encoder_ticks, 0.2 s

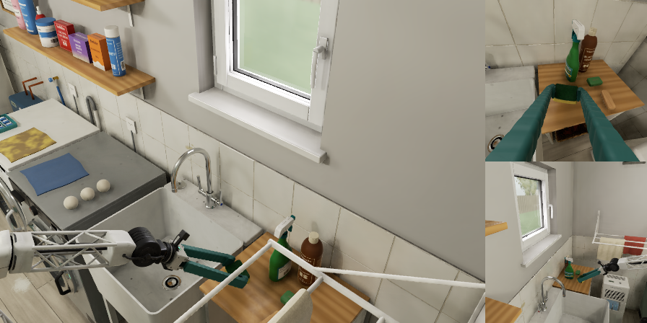R joints 17 -14 130 -7 17 8, 686 -204 101, 69 -25 -68, -33 -94 0, 78. Torso joints 99. Camera -10 -897 1300, 59 55 -59, 68 -73 0
2239,1888,3522,1972,2246,2142,78,99

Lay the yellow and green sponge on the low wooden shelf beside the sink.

2238,1893,3533,1966,2235,2149,77,99
